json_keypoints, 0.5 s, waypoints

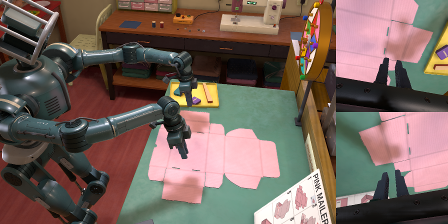R 652 -136 1026, 28 0 -96, 1 100 0, 15. L 632 203 1016, 17 1 -98, 1 100 2, 16. Base. Camera 742 -979 1848, -14 79 -60, 99 17 -1
{"right": {"points": [618.0, -135.5, 1141.2, 652.0, -153.6, 1026.2, 652.3, -118.1, 1026.2]}, "left": {"points": [611.1, 200.9, 1134.0, 632.1, 220.4, 1016.1, 631.6, 184.6, 1015.5]}, "base": [0.0, 0.0, 0.000]}

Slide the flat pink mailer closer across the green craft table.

{"right": {"points": [618.1, -136.1, 1141.1, 652.0, -154.1, 1026.1, 652.3, -118.6, 1026.1]}, "left": {"points": [611.1, 200.3, 1134.1, 632.2, 219.8, 1016.2, 631.6, 184.0, 1015.6]}, "base": [7.1, 47.4, -0.027]}
